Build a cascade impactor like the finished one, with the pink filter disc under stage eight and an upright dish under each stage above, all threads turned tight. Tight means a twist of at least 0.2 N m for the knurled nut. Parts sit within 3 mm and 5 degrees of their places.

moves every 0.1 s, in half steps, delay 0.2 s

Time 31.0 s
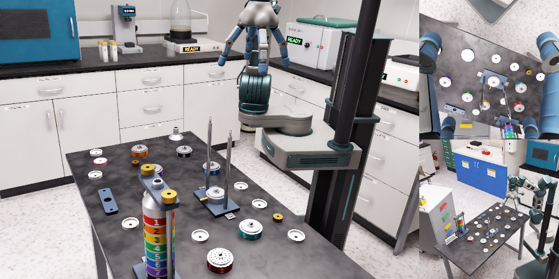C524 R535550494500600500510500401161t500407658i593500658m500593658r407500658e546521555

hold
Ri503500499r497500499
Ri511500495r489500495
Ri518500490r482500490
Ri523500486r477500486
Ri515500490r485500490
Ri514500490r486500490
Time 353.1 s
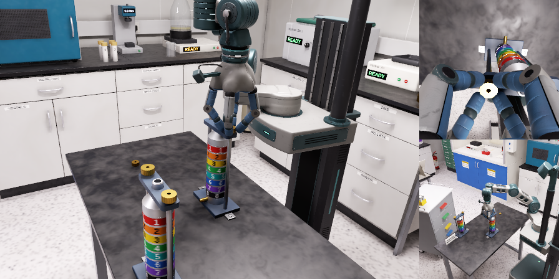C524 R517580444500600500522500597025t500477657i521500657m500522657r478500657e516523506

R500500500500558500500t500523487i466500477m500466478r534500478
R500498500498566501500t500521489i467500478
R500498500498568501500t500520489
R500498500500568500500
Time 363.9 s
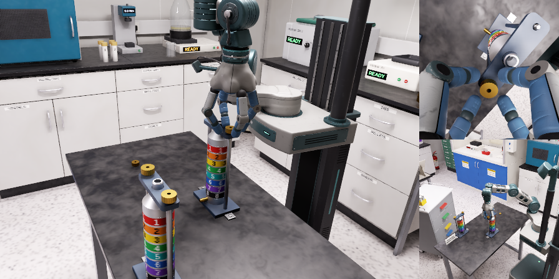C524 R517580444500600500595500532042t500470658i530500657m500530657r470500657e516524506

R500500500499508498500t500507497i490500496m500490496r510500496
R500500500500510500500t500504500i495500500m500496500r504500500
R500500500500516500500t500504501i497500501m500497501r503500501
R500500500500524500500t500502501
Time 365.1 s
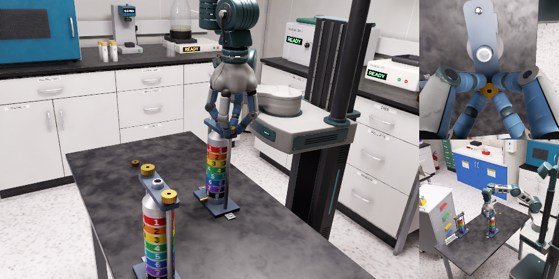C524 R517580444501600500586500450020t500481656i519500656m500520657r480500656e518523511

R500498500500566500500
R500498500500566500500
R500498500500566500500
R500498500500566500500
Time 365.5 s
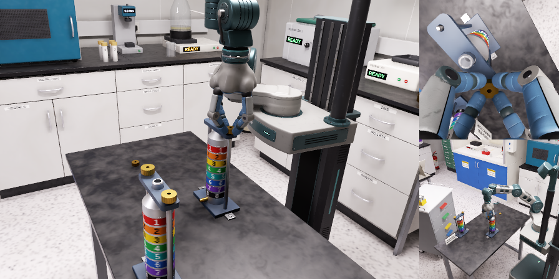C524 R517580444500600500552500414020t500481657i519500656m500520657r480500656e520524513

R500498500500566500500i480500489m500479489
R500498500500566500500
R500498500500568500500
R500498500498568501500
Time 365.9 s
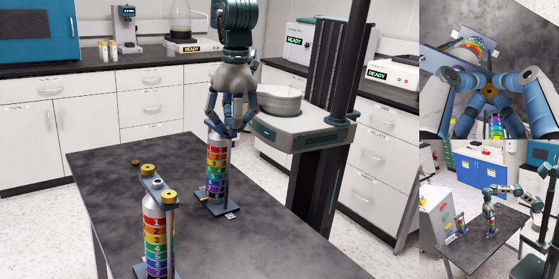C524 R517580444501600500505500400020t500481657i519500656m500520657r480500656e522523514

R498498501498566501500
R498498501500566500500r519500490
R497498500500568500500m500479488
R497498500500566500500t500513493
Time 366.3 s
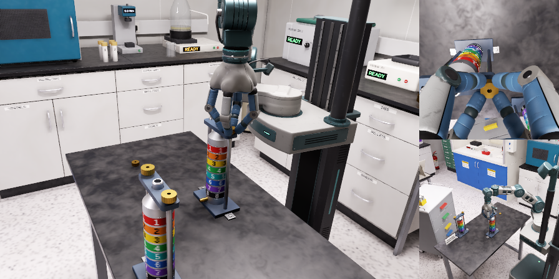C524 R517580444500600500457500410020t500481657i519500657m500520657r480500656e524523516

R498498501500550500500i480500489e497508497
R497498500500532500500
R497498500500524500500t500514493i479500488m500477487r520500489
R498498501500524500500t500515492i478500487m500477487r521500488
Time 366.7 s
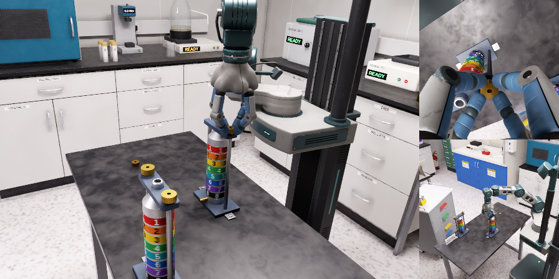C524 R517580444500600500427500432020t500482656i519500657m500520656r481500656e525524515

R498498501500524500500i477500487m500476487r522500488
R498498501500522500500
R498498501500522500500
R498498501500524500500e496504498
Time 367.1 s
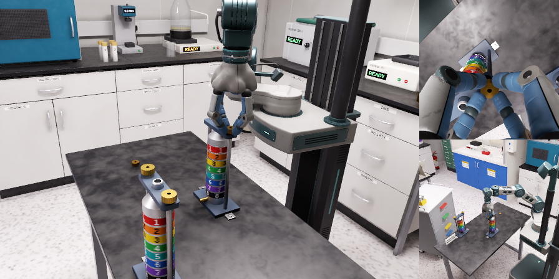C524 R517580444500600500417500444019t500482656i519500657m500520656r481500656e525523516

R500500500500494500500e500502500
hold
hold
hold
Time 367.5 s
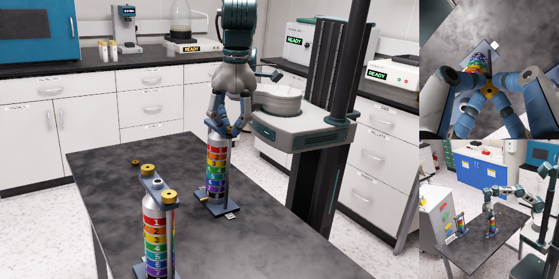C524 R517580444500600500416500445019t500482656i519500657m500520657r481500656e525523516

hold
R500500500500510500500
R498500501500520500500
R498500501500524500500
R498500501500522500500
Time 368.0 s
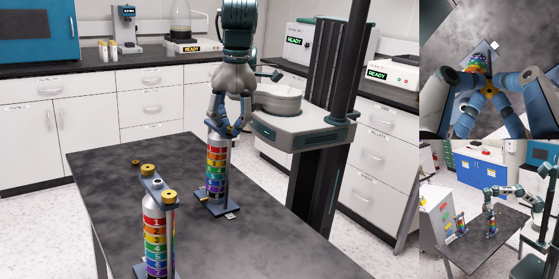C524 R517580444500600500413500451019t500482656i519500657m500520657r481500656e526523516

R498500501500514500500
Rm500477487r521500489e497476500
Re496476501
Re497480500
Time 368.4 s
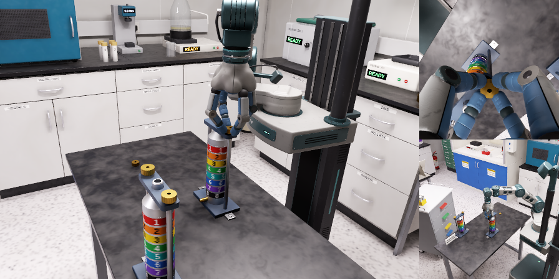C524 R517580444500600500409500459019t500482656i519500657m500520657r481500656e526522516

hold
hold
R500500500500504500500
hold
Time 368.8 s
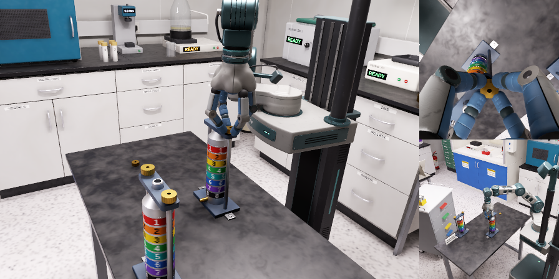C524 R517580444500600500409500459019t500482656i519500657m500520657r481500656e526519516

hold
Rt500511494i483500491m500483491r516500492
R498500501t500504498i494500497m500494497r505500497
Rt500499500i501500500m500501500r499500500
Rt500497500i503500500m500503500r497500500
Rt500495500i504500500m500505500r495500500
R500500500t500490500i509500500m500509500r490500500
